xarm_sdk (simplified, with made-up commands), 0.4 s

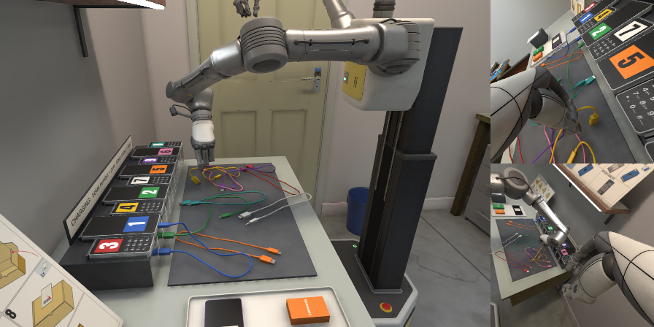R 477 -168 519, -12 12 -99, 72 69 0, 23, tips 15 31 134, 25 70 135, 6 71 135, -11 71 131. L 642 235 69, 0 1 -100, 22 -98 -1, 0, tips 19 -45 122, 20 -55 124, 7 -48 68, -11 -46 60. Base. Camera 516 1117 487, -1 -91 -41, -100 1 0
right.set_servo_cartesian([477.2, -167.8, 518.7, 180.0, -9.9, 133.7])
right.set_gripper_position(189)
right.move_thumb(15.4, 31.2, 134.1)
right.move_index(24.5, 70.2, 135.2)
right.move_middle(6.4, 70.8, 135.3)
right.move_ring(-11.2, 71.5, 131.4)
left.set_servo_cartesian([642.4, 234.7, 69.0, -179.5, -0.1, 12.7])
left.set_gripper_position(0)
left.move_thumb(18.8, -45.2, 122.1)
left.move_index(19.8, -55.1, 123.7)
left.move_middle(7.3, -48.5, 67.8)
left.move_ring(-11.2, -46.3, 60.0)
base.move(0.0, 0.0, 0.0)

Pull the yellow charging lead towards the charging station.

right.set_servo_cartesian([477.7, -168.1, 518.5, 180.0, -9.9, 133.7])
right.set_gripper_position(191)
right.move_thumb(15.0, 30.9, 134.1)
right.move_index(24.6, 70.1, 135.3)
right.move_middle(6.4, 70.4, 135.3)
left.set_servo_cartesian([637.8, 221.5, 33.3, -180.1, 0.2, 9.7])
left.move_thumb(21.5, -69.8, 108.8)
left.move_index(24.8, -31.8, 106.4)
left.move_middle(7.3, -48.0, 68.2)
left.move_ring(-11.2, -45.8, 60.3)
